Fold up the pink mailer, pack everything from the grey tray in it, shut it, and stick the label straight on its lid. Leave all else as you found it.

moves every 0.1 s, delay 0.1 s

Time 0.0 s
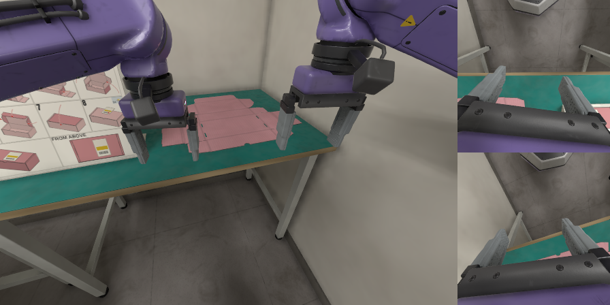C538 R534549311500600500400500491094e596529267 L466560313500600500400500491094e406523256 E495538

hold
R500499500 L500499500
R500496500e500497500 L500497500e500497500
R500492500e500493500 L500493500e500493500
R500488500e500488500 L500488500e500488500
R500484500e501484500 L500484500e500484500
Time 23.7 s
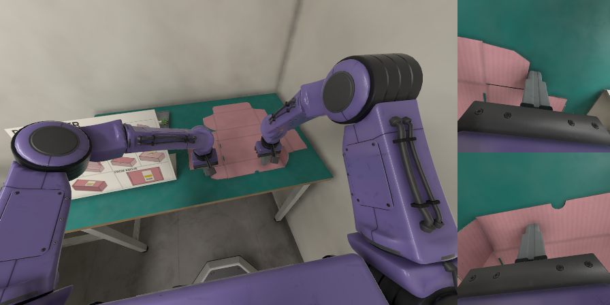C552 R536657353500600500403500477000e547536302 L474658339500600500403500477000e420561291 E491552

L503495502
L503490502
L505484502e498493498
L510476504e501491498
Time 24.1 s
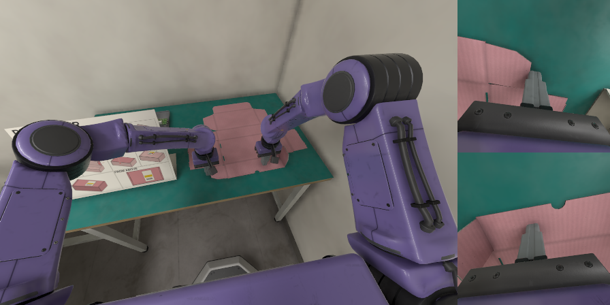C552 R536657353500600500403500477000e547536302 L474657339500600500403500477000e420560291 E491552

L517470505e506488498
L527471507e515490500
L535476509e523496503
R500504500 L542487510
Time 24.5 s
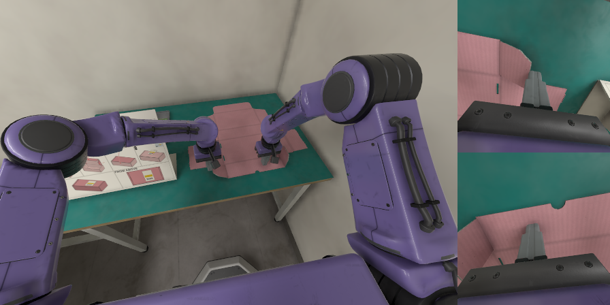C552 R536657353500600500403500477000e547536302 L477649340499600500403499477000e422556291 E491552

L546498512
L544507511
L540511510
L531515508
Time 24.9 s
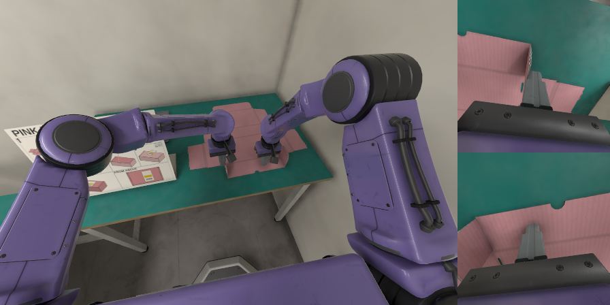C552 R536657352500600500403500477000e546536302 L491644343500600499403499477000e433558292 E491552

R502502501 L524518506
R508492502 L517520505
R515480504 L513520504e513519501
R521468506 L508519502
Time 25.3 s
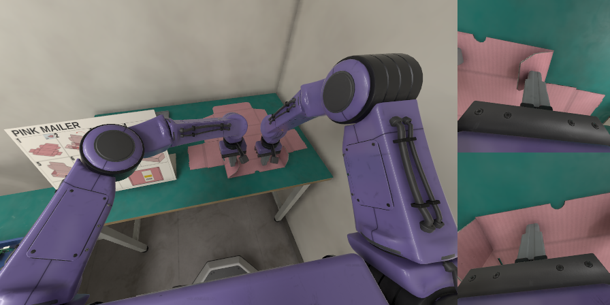C552 R536656352500600500403500477000e547536302 L501650345500600500403500477000e443564293 E491552

R522463505 L505512501
R521462505 L501496499
R520465505 L499478499
R515475504 L498460500
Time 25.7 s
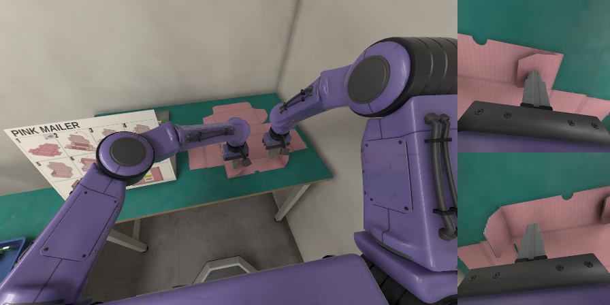C552 R543645354500600500403500477000e552529297 L503654346500600500403500477000e445569293 E491552

L499452500e492474497
L500462500
L499479500
hold
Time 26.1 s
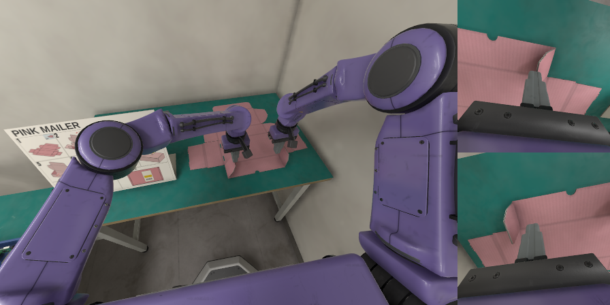C552 R547639355500600500403500477000e555526295 L502640346500600500403500477000e443561292 E491552

hold
hold
hold
hold
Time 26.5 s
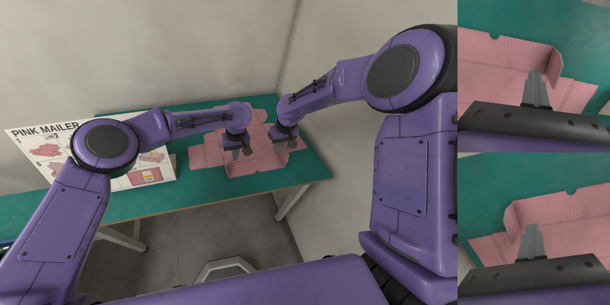C552 R547639355500600500403500477000e555527295 L502639346500600500403500477000e442560292 E491552

L500500499
hold
L500500499
L499500499
hold
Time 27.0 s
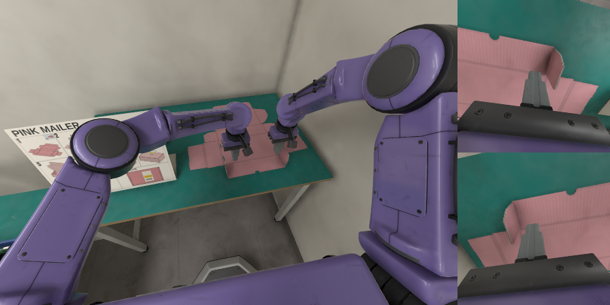C552 R547639355500600500403500477000e555527295 L502639345500600500403500477000e442560292 E491552

hold
L500500500
R503499512503500500500 L493499510503500501500
R508498534507500501500 L479499528508500502500
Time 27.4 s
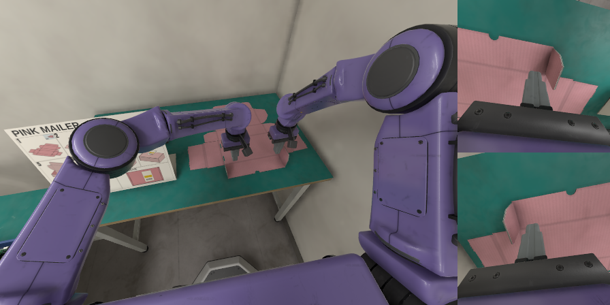C552 R547639355500600500403500477000e555527295 L502639345500600500403500477000e442560292 E491552

R513499555510500502500 L465499545512500503500
R517501566512500503500 L457501553515500503500e486505503
R520506568513500503500 L454505553515500503500
R523510567513500503500 L452510549515500503500
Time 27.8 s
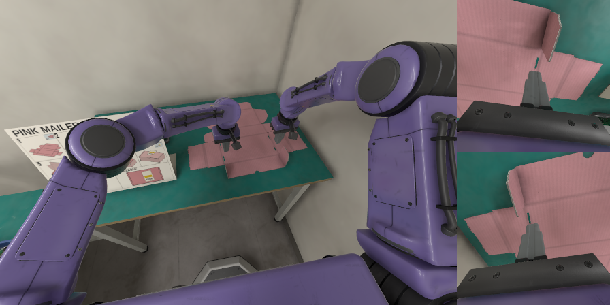C552 R551639372497599510403500477000e557532299 L491639359497599513403500477000e440560292 E491552

R525513564513500503500 L449512546515500504500
R526515564513500503500 L448515544515500504500
R527517563514500503500 L448516544515500504500e483515502
R527518563513500503500 L450518543515500503500
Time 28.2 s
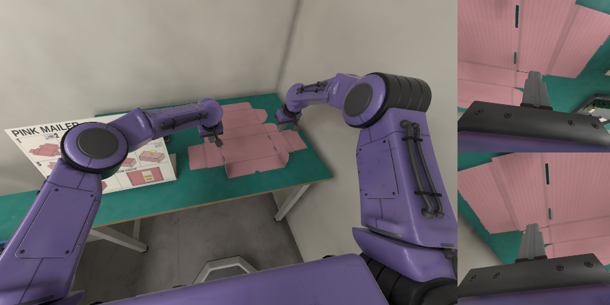C552 R559643394494597524403500477000e563546307 L474643375493595530403500477000e434563293 E491552

R523523551511500502500 L458523535512500502500
R516530533508501502500 L472530522508500502500
R509533515 L487532509504500501500
R504526504 L497526501
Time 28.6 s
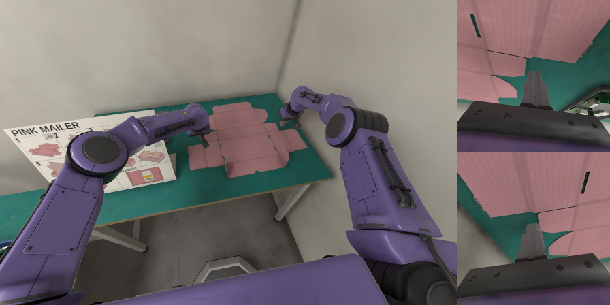C552 R566651410492594534403500477000e566567312 L461651386490591541403500477000e431569293 E491552

R502516501502500500500 L500515499
L500507499501500500500
hold
hold
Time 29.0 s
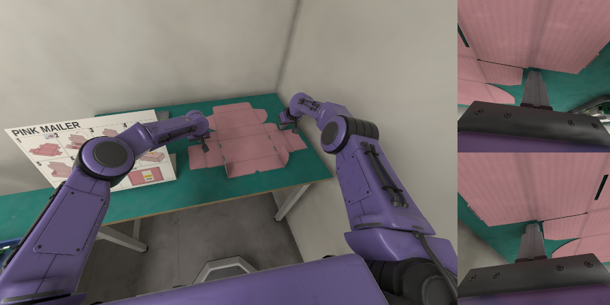C552 R567656411491593537403500477000e567574314 L461656387490590543403500477000e432573294 E491552

hold
R502502496 L502502496
R503501492 L503501491
R503501488 L504501486
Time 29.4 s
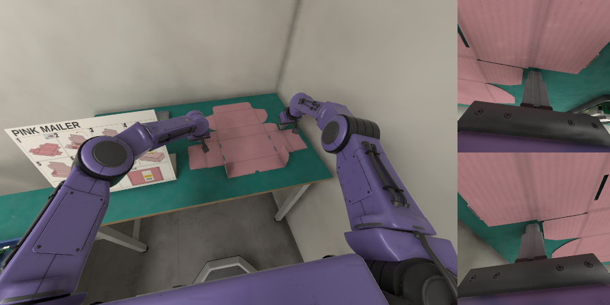C552 R567656411491592537403500477000e567573313 L461656386490590543403500477000e432573294 E491552

R501501484499499500500 L503501480
R500501480 L502501475499499500500e489483498
R498501478499498500500 L501501471500498500500e488479497
R498501475499497500500 L501501466499497500500
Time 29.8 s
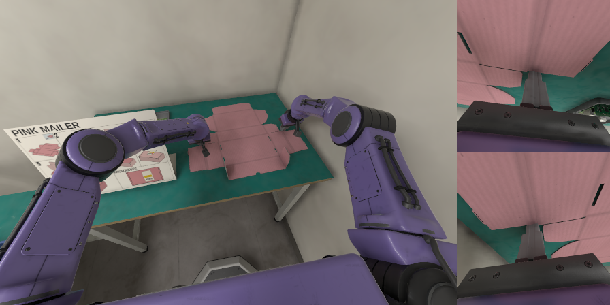C552 R567656407491592537403500476000e569566312 L461656381490590543403500477000e429567293 E491552

R497500472499497500500 L500501461499497500500
R497501467499496500500 L500501455499496500500
R496500465499496500500 L500501451500496500500e495469491
R496500465500496500500 L500501451500496500500
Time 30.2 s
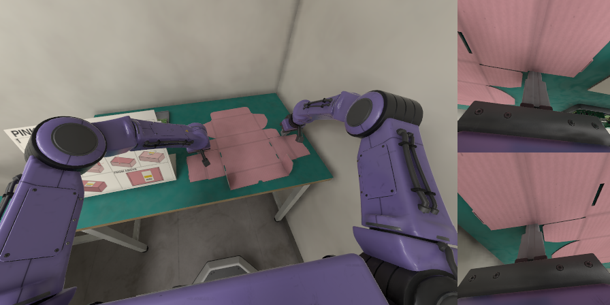C552 R566656396490593536404500473000e571556310 L461656367488590543404500473000e426558291 E491552

R496500467500497500500 L500501454499497500500
R496500472500497500500 L500501460498497500500
R497501476 L501501466498497500500
R498501480499498500500 L501501472e501488495
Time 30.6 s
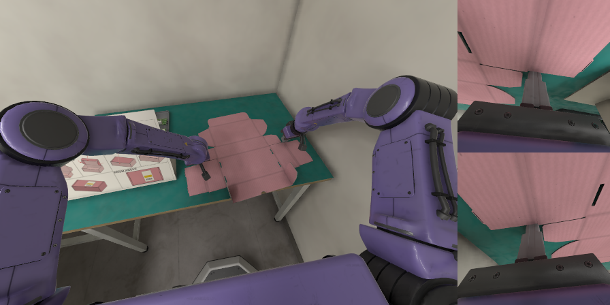C552 R565656386488592537405500469000e574548306 L462656352487590542405501469000e426548288 E491552

R498500484499498500500 L500500478499498500500e500491496
R498498491 L499498488e498494497
R497495498 L499494497e498495497
R497484506 L498483506e494492495
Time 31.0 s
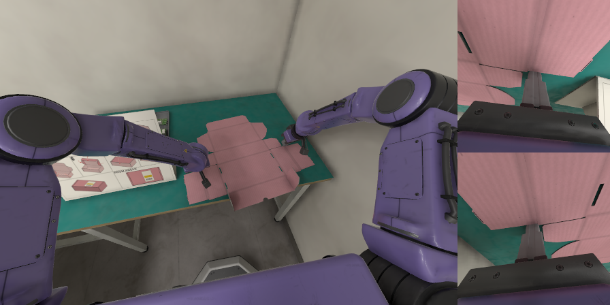C552 R565656381488593536406500467000e575544304 L461656345486590541406500467000e426545286 E491552

R497475510 L497474509e492489493
R498476508 L497477507e492490494
hold
L500496501
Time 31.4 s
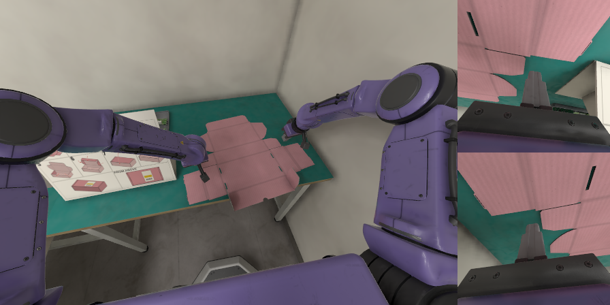C552 R564649383488593536406500467000e574541303 L461649347486590541406500467000e424541284 E491552

R500500501
hold
hold
hold
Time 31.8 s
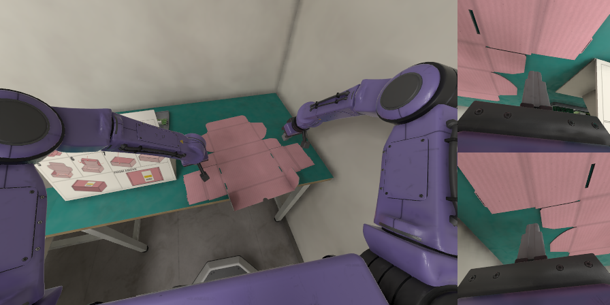C552 R564649384488593536406500467000e574541302 L461649347486590541406500467000e423541284 E491552

hold
R500500499
hold
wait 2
R499500502493500498500 L518500509493500498500
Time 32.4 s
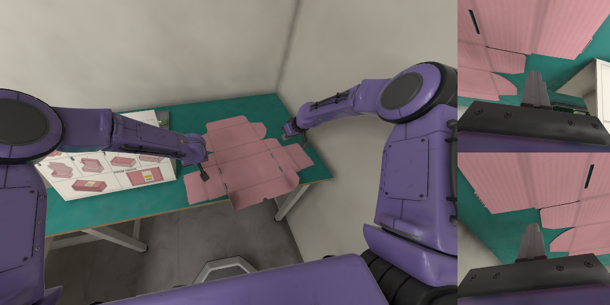C552 R564649383488593536406500467000e574541302 L461649347486590541406500467000e423541284 E491552

R499500504487500496500 L537500517486500495500e509529515
R499501506482500494500 L553499524479500493500e518545522
R500502506481500493500 L556500525477500492500e526552521
R499503505482500493500 L554499524478500492500e537554518
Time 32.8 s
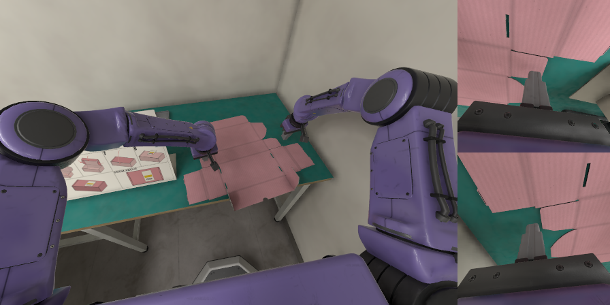C552 R563649385492597522406500467000e570544305 L472648353490596526406499467000e426549288 E491552

R499504504483500494500 L551500521480500492500e548556513
R498511502486500495500 L542507516484500493500e549554506
R498522501490500497500 L530520512489500495500e545552500
R497524500 L516526507
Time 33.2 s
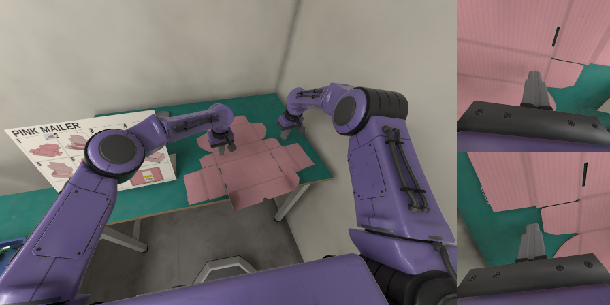C552 R563651386499600503406500467000e563554310 L489650360499600503406500467000e441568293 E491552

R498516499498500499500 L506523504
R499507499 L501514502
R499504499 L499509500501499500500
R497505499
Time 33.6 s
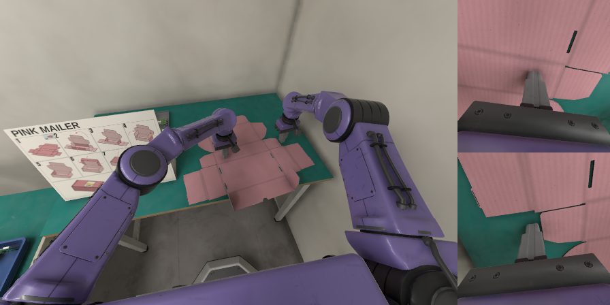C552 R562657386500600500406500467000e562561312 L492657361500600500406500467000e449578292 E491552

R495504499 L500503501
R494502498
R493501498
R495499499
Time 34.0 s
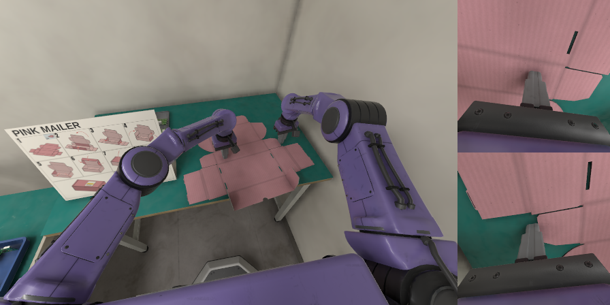C552 R561657386500600500406500467000e561562313 L492657361500600500406500467000e449579293 E491552

R496497500
R496492499
R495487499
R491480498
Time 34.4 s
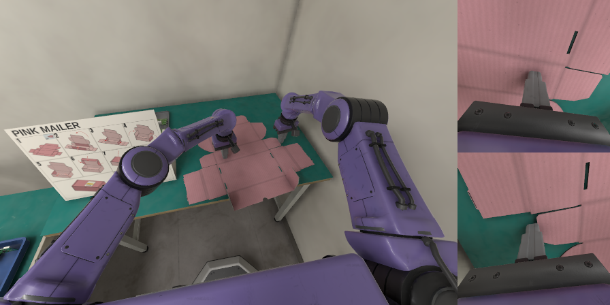C552 R561656386501600501406501467000e560560312 L491657361500600500406500467000e449579293 E491552

R486473496
R477471493
R468474490
R461484487
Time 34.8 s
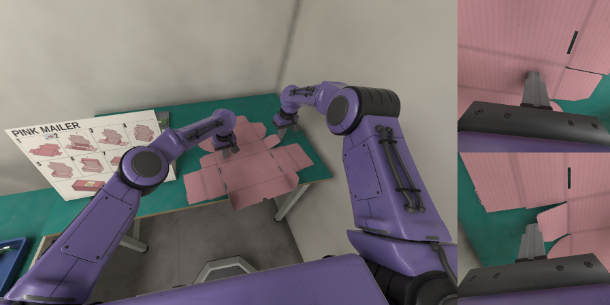C552 R557647384501600501405501467000e559554311 L491657361500600500406500467000e449579293 E491552

R456494485
R457504486
R460508487
R466514489
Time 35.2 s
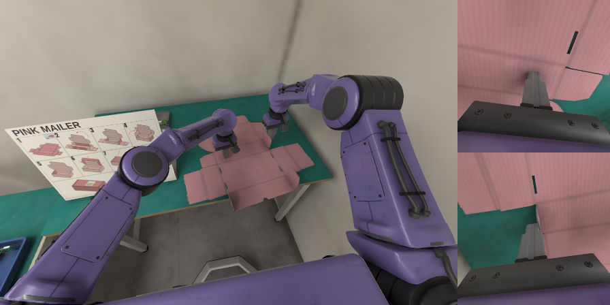C552 R544644380501600500406501467000e553547308 L492657361500600500406500467000e450579293 E491552

R474517491
R481519494
R486521496
R490520497 L496495500
